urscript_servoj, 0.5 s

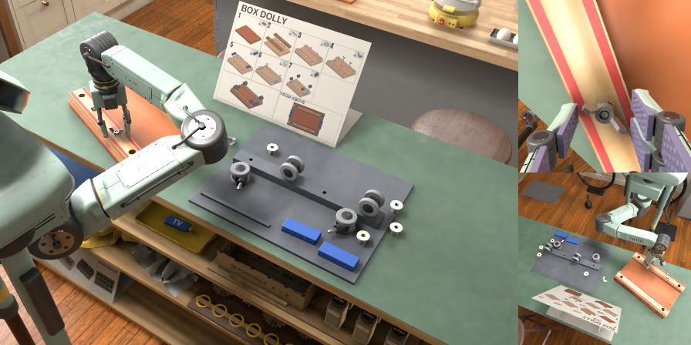R joints 26 103 -73 116 -70 99 37, 564 234 951, 0 0 -100, 84 -54 0, 46. Torso joints 618. Base. Camera -69 -778 1894, 56 45 -69, 65 -76 2
servoj([0.4515, 1.8009, -1.2724, 2.0263, -1.2284, 1.7244, 0.6396])
rq_move(158)
set_torso([0.618])
set_base([0.000, 0.000, 0.0000])

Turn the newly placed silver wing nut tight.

servoj([0.4487, 1.7973, -1.2710, 2.0233, -1.2305, 1.7315, -0.5556])
